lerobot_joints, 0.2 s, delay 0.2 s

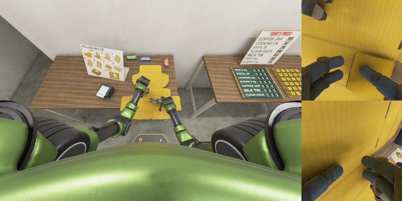R joints -17 -8 91 -2 -60 -64, 480 -17 31, 37 70 -61, -17 70 70, 27, tips 0 -22 145, 12 23 146, -12 23 146. L joints -21 14 78 -25 -95 -61, 554 60 56, 19 -27 -94, -7 96 -29, 23, tips 0 21 143, 12 -20 145, -12 -20 145. Torso joints 708. Base. Head 0 66. Camera 88 2 910, 41 0 -91, 0 -100 0
{"right_j1.pos": -17.3, "right_j2.pos": -8.0, "right_j3.pos": 91.4, "right_j4.pos": -2.0, "right_j5.pos": -60.0, "right_j6.pos": -64.0, "right_grip.pos": 22, "right_thumb_x.pos": 0.0, "right_thumb_y.pos": -21.5, "right_thumb_z.pos": 144.7, "right_index_x.pos": 11.5, "right_index_y.pos": 22.8, "right_index_z.pos": 146.4, "right_middle_x.pos": -11.5, "right_middle_y.pos": 22.8, "right_middle_z.pos": 146.4, "left_j1.pos": -21.1, "left_j2.pos": 13.7, "left_j3.pos": 77.9, "left_j4.pos": -24.7, "left_j5.pos": -94.6, "left_j6.pos": -61.4, "left_grip.pos": 18, "left_thumb_x.pos": 0.0, "left_thumb_y.pos": 20.7, "left_thumb_z.pos": 142.6, "left_index_x.pos": 11.5, "left_index_y.pos": -19.7, "left_index_z.pos": 144.6, "left_middle_x.pos": -11.5, "left_middle_y.pos": -19.7, "left_middle_z.pos": 144.6, "t1.pos": 707.6, "forward.pos": 0.0, "left.pos": 0.0, "turn_left.pos": 0.0, "pan.pos": 0.0, "tilt.pos": 66.0}

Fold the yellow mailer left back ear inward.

{"right_j1.pos": -16.8, "right_j2.pos": -7.8, "right_j3.pos": 89.8, "right_j4.pos": -1.8, "right_j5.pos": -59.2, "right_j6.pos": -64.6, "right_grip.pos": 50, "right_thumb_x.pos": 0.0, "right_thumb_y.pos": -56.8, "right_thumb_z.pos": 146.6, "right_index_x.pos": 11.5, "right_index_y.pos": 23.2, "right_index_z.pos": 146.1, "right_middle_x.pos": -11.5, "right_middle_y.pos": 23.2, "right_middle_z.pos": 146.1, "left_j1.pos": -22.0, "left_j2.pos": 15.4, "left_j3.pos": 74.5, "left_j4.pos": -25.6, "left_j5.pos": -94.7, "left_j6.pos": -59.1, "left_grip.pos": 36, "left_thumb_x.pos": 0.0, "left_thumb_y.pos": 34.9, "left_thumb_z.pos": 147.0, "left_index_x.pos": 11.5, "left_index_y.pos": -28.3, "left_index_z.pos": 147.1, "left_middle_x.pos": -11.5, "left_middle_y.pos": -28.3, "left_middle_z.pos": 147.1, "t1.pos": 706.7, "forward.pos": 0.0, "left.pos": -0.1, "turn_left.pos": 0.0, "pan.pos": 0.0, "tilt.pos": 66.0}
